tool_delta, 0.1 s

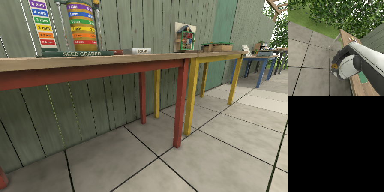R -848 -178 -568, -1 100 1, -98 -1 -22, 16, tips 21 47 177, 34 84 178, 9 85 178, -15 61 79, -31 60 72. Base. Camera 807, -1 33 94, 100 2 0

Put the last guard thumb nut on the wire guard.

R500500500500500500485t503522493i497488496m499490495r500501500l501500500 B504452500
